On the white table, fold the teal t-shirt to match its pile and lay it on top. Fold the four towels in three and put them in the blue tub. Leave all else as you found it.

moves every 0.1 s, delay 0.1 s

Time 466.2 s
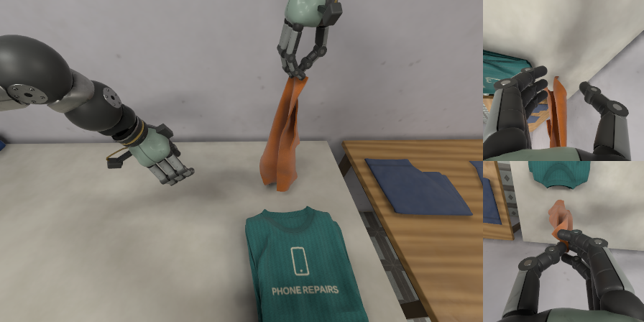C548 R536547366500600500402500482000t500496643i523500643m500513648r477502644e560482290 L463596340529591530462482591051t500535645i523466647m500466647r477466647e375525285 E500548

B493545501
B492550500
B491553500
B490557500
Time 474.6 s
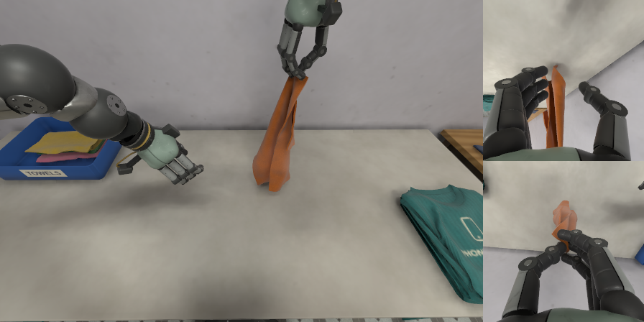C548 R536547366500600500402500482000t500496643i523500643m500513648r477502644e560482291 L471594340535585538451482585049t500534645i523468647m500468647r477468647e377525288 E500548

L527494498504494494500t500498500i500501500m500501500r500501500
L528494499504494494500t500495500i500503500m500503500r500503500e516492515
L529494499505493494500t500500501i500500501m500500501r500500501e519490517
L530494499505493493500i500501500m500501500r500501500e521490518
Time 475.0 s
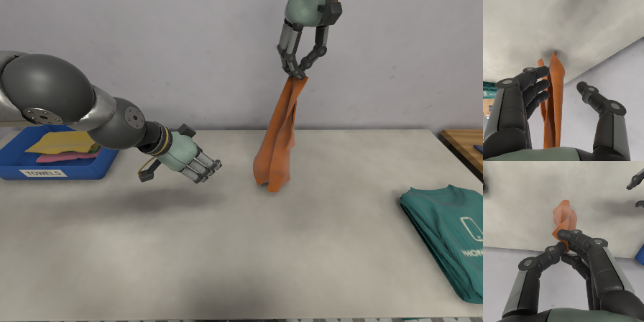C548 R536547366500600500402500482000t500496643i523500643m500513648r477502644e560482290 L483592340538580547441482579043t500530645i523470646m500470647r477470646e385521294 E500548

L531494499504493493500t500501500r500501500e526491521
L531494499504493494500i500502500m500502500r500502500e529491522
L532494500504494494500i500501500e533490521
L532494500504494494500t500499500i500502500e536489519
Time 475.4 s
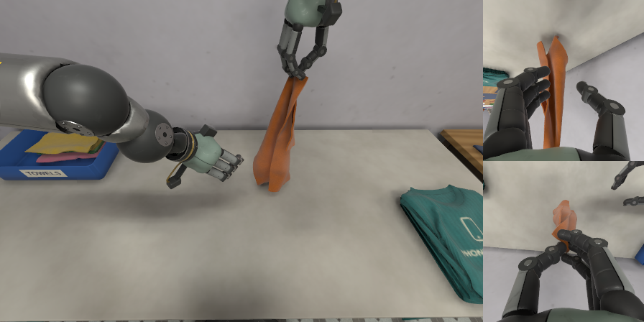C548 R536547366500600500402500482000t500496643i523500643m500513648r477502644e560482290 L496589340541572556432484571042t500531645i523471647m500471647r477471647e398517303 E500548

L532494500505493493500t500497500r500501500e539489519
L532495500505493493500t500498500i500502500m500501500r500502500e541491517
L532495500504494494500t500497500m500503500e543491515
L530496500504494494500t500499500i500502500m500502500e544492512
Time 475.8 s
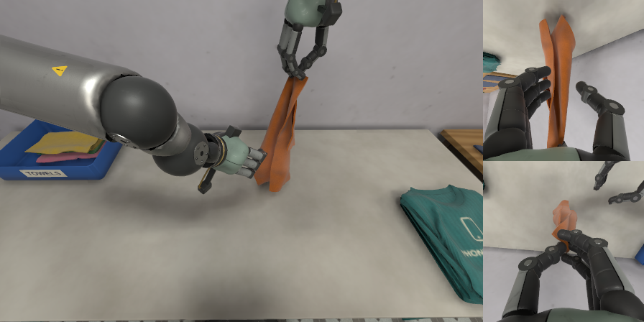C548 R536547366500600500402500482000t500496643i523500643m500513648r477502644e560482290 L510587341542565564423487563039t500529645i523472647m500472647r477472647e416511311 E500548

L529496501505493493500i500501500r500501500
L528498501505493494500t500499500i500501500m500501500r500502500
L527498501504493494500i500501500
L525498501504493493500t500498500i500502500m500502500e546490498
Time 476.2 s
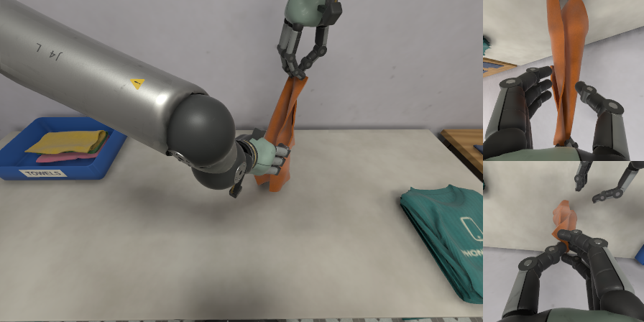C548 R536547366500600500402500482000t500496643i523500643m500513648r477502644e560482290 L523586342540556572416491554036t500528645i523474647m500474647r477474647e437508314 E500548

L523499501504493493500t500497500e547483491
L521499501505494494500t500494498i500503499m500504499r500503499e547484487
L518500501505494494500t500499500i500501500m500501500r500501500e546486485
L515500501504494494500r500501500e542489484
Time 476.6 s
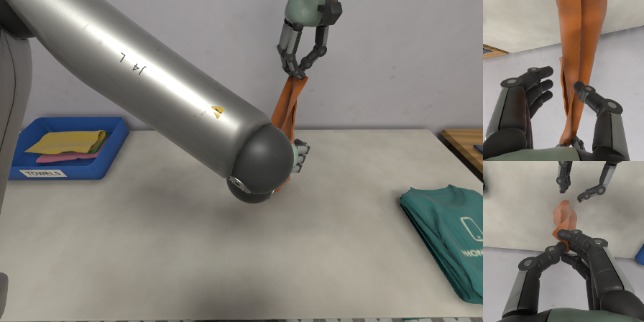C548 R536547366500600500402500482000t500496643i523500643m500513648r477502644e559482290 L533586343538548579411497545030t500524644i523476646m500476646r477476646e458501308 E500548

L508500500502496496500e525495490
hold
hold
hold
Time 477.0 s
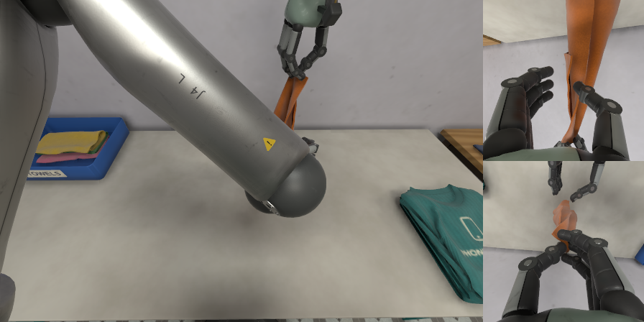C548 R536547366500600500402500482000t500496643i523500643m500513648r477502644e559482291 L535586344537544582409500541031t500525645i523476646m500476647r477476646e464499305 E500548

L499499498
hold
hold
hold
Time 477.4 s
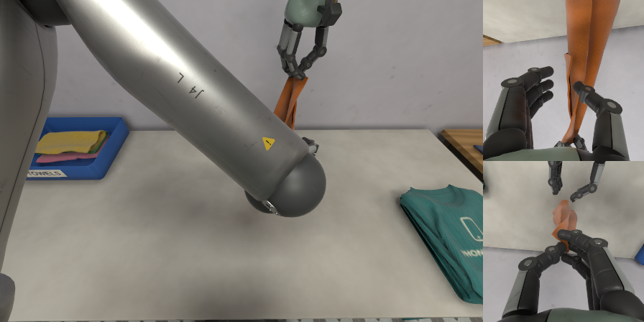C548 R536547366500600500402500482000t500496643i523500643m500513648r477502644e560482291 L536586344537544582409500541032t500525645i523476647m500476647r477476646e464499305 E500548

hold
hold
hold
hold
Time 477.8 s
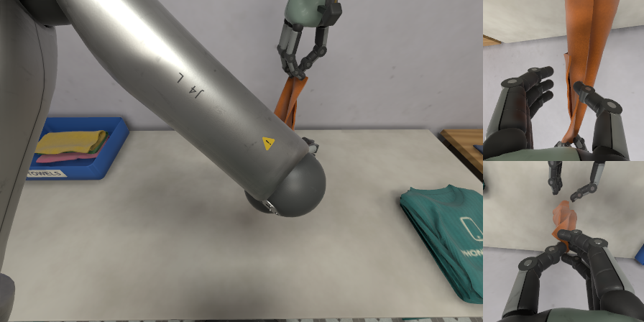C548 R536547366500600500402500482000t500496643i523500643m500513648r477502644e560482291 L536586344537544582409500541032t500525645i523476647m500476647r477476646e464499305 E500548

hold
hold
hold
hold
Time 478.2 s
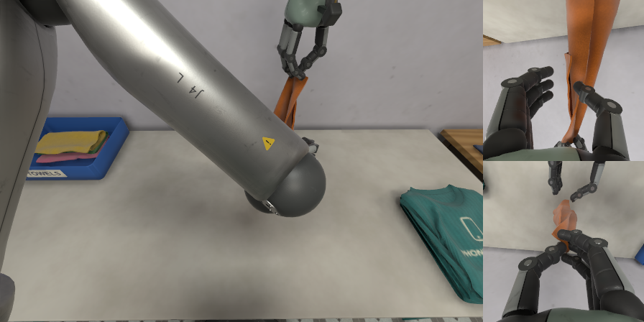C548 R536547366500600500402500482000t500496643i523500643m500513648r477502644e560482291 L536586344537544582409500541032t500525645i523476647m500476647r477476646e464499305 E500548

hold
hold
hold
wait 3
L501502502
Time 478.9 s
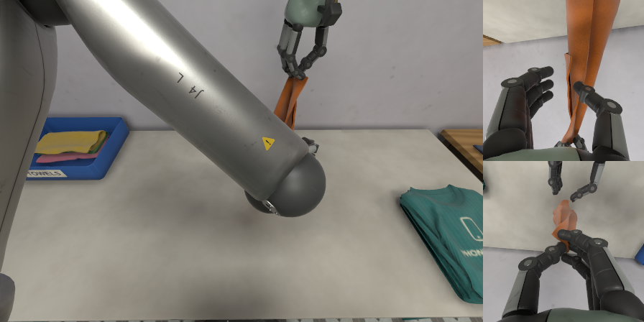C548 R536547366500600500402500482000t500496643i523500643m500513648r477502644e560482291 L536586344537544582409500541032t500525645i523476647m500476647r477476646e464499305 E500548

L502505506
L504508508
L505508510
L505508511
